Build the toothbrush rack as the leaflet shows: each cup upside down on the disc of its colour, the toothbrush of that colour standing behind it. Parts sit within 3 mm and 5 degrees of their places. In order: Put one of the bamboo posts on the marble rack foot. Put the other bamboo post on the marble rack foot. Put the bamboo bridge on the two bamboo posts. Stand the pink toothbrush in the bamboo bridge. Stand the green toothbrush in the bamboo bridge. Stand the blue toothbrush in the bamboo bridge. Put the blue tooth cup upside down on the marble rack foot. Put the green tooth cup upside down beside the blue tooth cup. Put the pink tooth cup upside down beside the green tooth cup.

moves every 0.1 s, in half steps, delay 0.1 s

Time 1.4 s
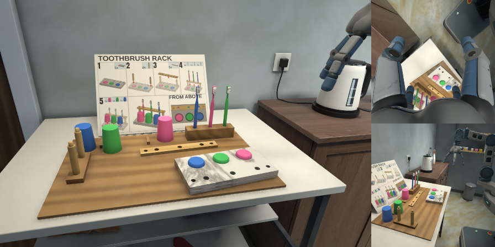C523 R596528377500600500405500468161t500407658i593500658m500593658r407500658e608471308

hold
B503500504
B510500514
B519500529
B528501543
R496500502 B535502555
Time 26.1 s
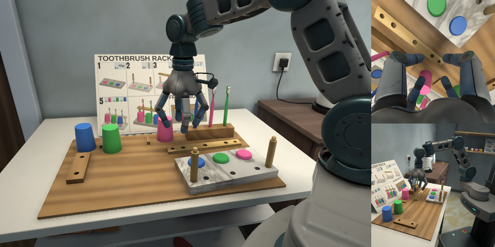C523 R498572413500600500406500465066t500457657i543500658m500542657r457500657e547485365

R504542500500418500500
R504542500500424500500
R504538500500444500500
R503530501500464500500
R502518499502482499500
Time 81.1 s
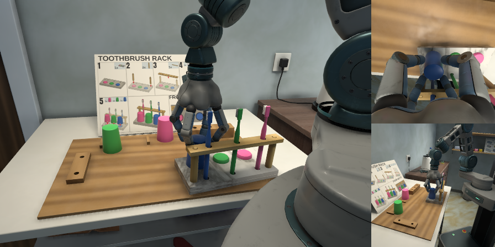C523 R509569385501600499590499456058t500462657i538500657m500539657r461500658e550453355

R483434507500498500500r497500500
R465432515500492500500
R439454526500486500500
R416482534499480498500
R405504538499478498500
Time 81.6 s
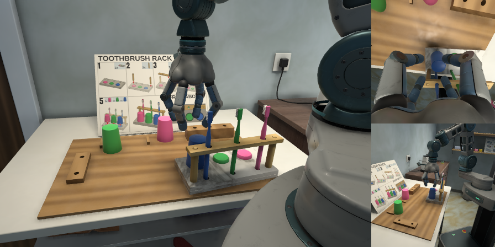C523 R499555389500600499593499463065t500458657i542500657m500542658r458500658e546453356

R405512538500478500500
R407514539501478502500
R407514539502478504500e424536537
R405516538503478501500e424542532
R407514539503478501500
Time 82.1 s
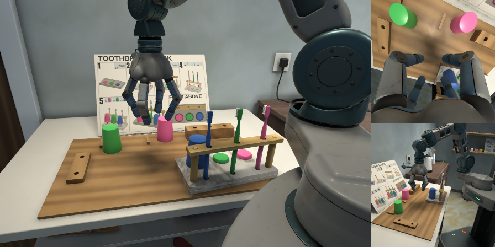C523 R473558399501600499598499483065t500458657i542500657m500542658r458500658e524462366

R406516540501478502500
R407516539502480504500
R413520536502480504500
R423524530504482503500
R448530522503488501500
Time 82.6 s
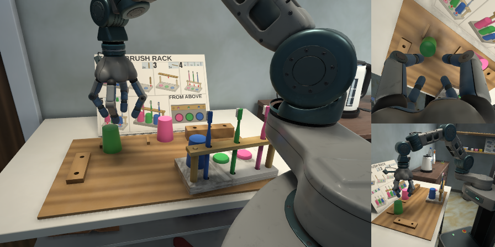C523 R449563409501600499600500502065t500458657i542500657m500542658r458500658e504474373

R473530513501494502500
R491520505501498502500
hold
hold
hold
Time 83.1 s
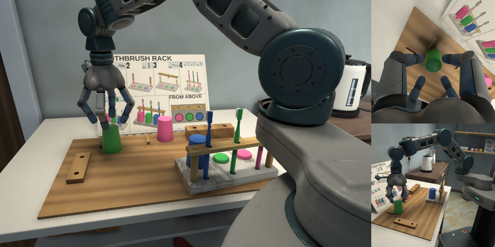C523 R443568411500600500600500507065t500458657i542500657m500542658r458500658e500478374

R501516502
R501532502
R501538502
R501532502e500518504
R501518502501500502500
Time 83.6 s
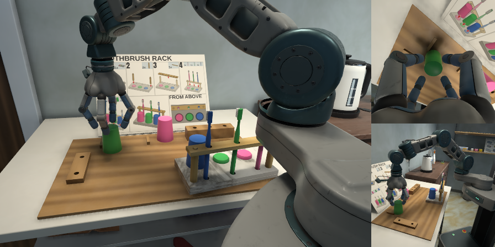C523 R444574412500600500600500507065t500458657i542500657m500542658r458500658e499481375

hold
R502500499
R499500498
Rt500505500i496500500m500495500r505500500
R500500500
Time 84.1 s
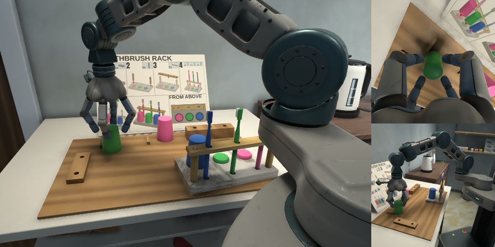C523 R444576412499600500600500507065t500458657i542500657m500542658r458500658e499481375

R502502499t500505500i496500500m500495500r505500500
Rt500505500i496500500m500495500r505500500
Rt500505500i496500500m500495500r505500500
Rt500505500i496500500m500495500r505500500
Rt500505500i496500500m500495500r505500500
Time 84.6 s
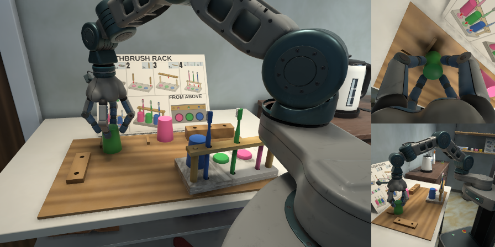C523 R444576412499600500600500507048t500467657i535500657m500534657r466500658e499481375

R500496500t500500501i496500500m500498500r505500500
R504476500t500499500i496500501m500500499r501500500
R514456497500504500500i499500500m500500499
R542442489500508500500t500507498i494500498m500491497r509500497
R569442481500512500500t500512496i487500495m500484495r516500494
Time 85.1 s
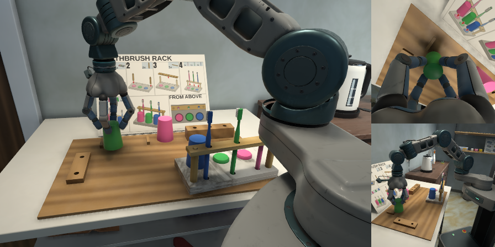C523 R446570411499600500600501505047t500467658i532500658m500533657r468500658e504475373

R591450478500516500500t500514495i482500492m500479492r521500491
R598460476499518498500i482500492
R602464474499518498500
R601466472497518499500i483500493
R604466473497520499500
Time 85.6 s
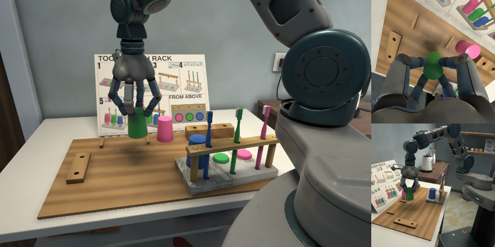C523 R468558406499600502600501491043t500470657i531500657m500531657r470500658e522463367

R602468474499520498500e588468466
R602466474499518498500
R604466473497518499500
R602466474497518499500
R601468472498518496500
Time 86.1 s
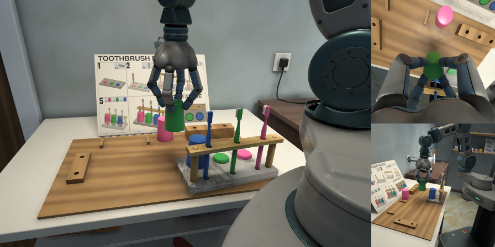C523 R498549398499600501596501473043t500470657i531500657m500531657r470500658e552452355

R604470473498520496500
R600478475497518499500
R586514478497516499500
R566556482499512498500
R534584491499506498500
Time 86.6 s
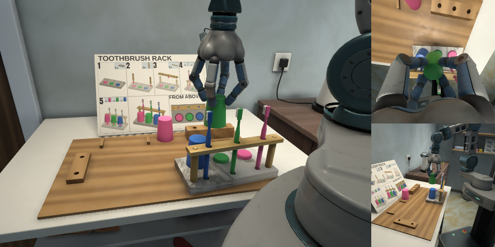C523 R523547392499600500590501457043t500470657i531500657m500531657r470500658e568449345

R512590498
R503572501
R500548500
R499524498
R498510501
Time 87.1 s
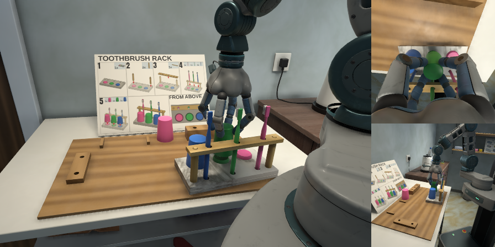C523 R526565391500600500590500456043t500470657i531500657m500531657r470500658e561451352

R498502501
R500500500
hold
hold
R500504500502502504500
R499508498503502505500
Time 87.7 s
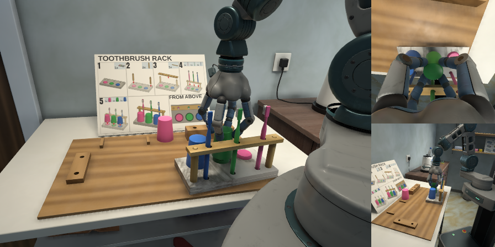C523 R526566391500600500590500456043t500470657i531500657m500531657r470500658e561451352

R501510497
R499512498e502506504
R498512501
R502512499
R500508500
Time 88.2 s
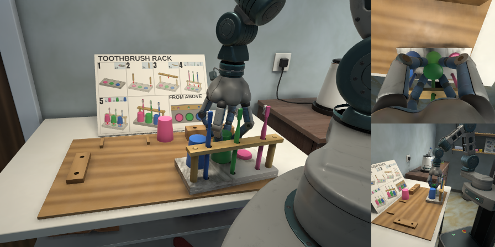C523 R526569391498600501589503455043t500470657i531500657m500531657r470500658e561452353

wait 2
Rt500509496i488501495m500484494r515501494
Rt500503499i496500499m500495498r505500498
Rt500499500i501500500m500501500r499500500
Rt500497500i503500500m500503500r497500500
Rt500495500i505500500m500505500r495500500
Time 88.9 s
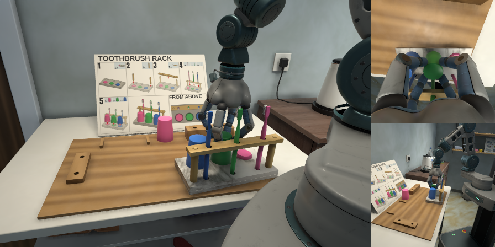C523 R526570391498600501589503455046t500468657i532500657m500533657r468500658e561452353

Rt500493500i507500500m500506500r493500500
Rt500495500i504500500m500504500r495500500
Rt500498500
hold
hold
R500478500t500496500i504500500m500504500r496500500
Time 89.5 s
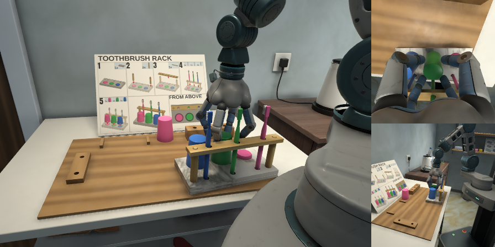C523 R526570391498600501589503455058t500462657i538500657m500538657r462500658e561452353

R497456504
R487436514
R471432527500498500500
R451454547499494498500
R434486563499492498500
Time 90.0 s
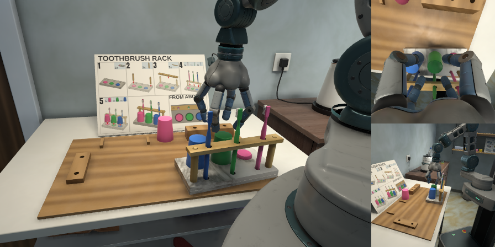C523 R522556395497600502590503456066t500458657i542500657m500542657r458500658e562451351

R426508572499494498500
R427514571499494498500
R429516571501494497500
R427518571502494499500e435540560
R427518571502494499500
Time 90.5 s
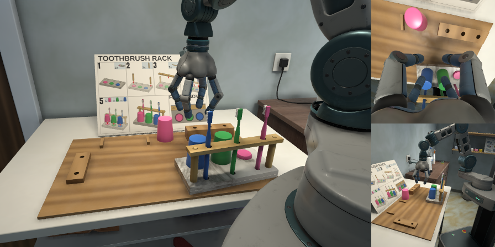C523 R503558414500600500593500462066t500458657i542500657m500542657r458500658e543459368

R429518571500492500500
R431524565500494500500
R439530559503494501500
R460530540503496501500
R479530520
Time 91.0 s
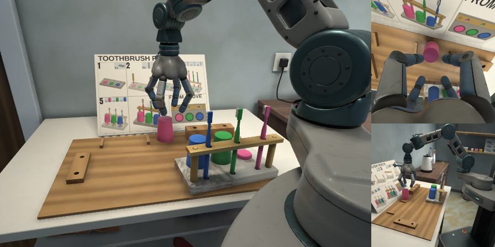C523 R485564431500600500595500468066t500458657i542500657m500542657r458500658e527470381

R493520508
hold
hold
hold
R500516500
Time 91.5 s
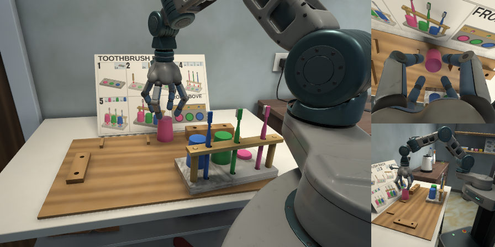C523 R484568432500600500595500468066t500458657i542500657m500542657r458500658e525472382

R500534500
R503540501
R503532501
R502518499
R500506500
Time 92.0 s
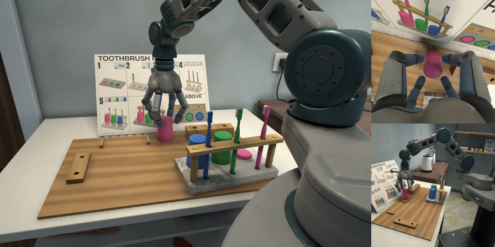C523 R484576432500600500595500468066t500458657i542500657m500542657r458500658e524475384

hold
hold
Rt500504500i495500500m500495500r506500499
hold
Rt500504500m500495500r506500500
Rt500504500i495500500m500495500r505500500
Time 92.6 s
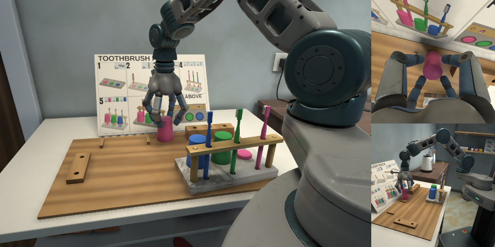C523 R484576432500600500595500468058t500461657i538500657m500538657r462500657e524475384

Rt500504500m500495500r504500500
Rt500504500i496500500m500495500r505500500
Rt500504500i496500500m500495500r505500500
Rt500504500i496500500m500495500r505500500
Rt500504500i495500500m500499500r499500500
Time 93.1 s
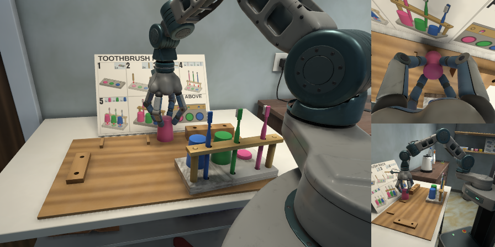C523 R484576432500600500595500468045t500468658i532500658m500532658r468500658e524475384

Rt500502499i496500498m500495498r505500498
Rt500506497i489500495m500488495r512500495
Rt500510496i483500493m500481492r519500492
Rt500511496i482500493m500481492r519500492
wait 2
R502478499
R506456499
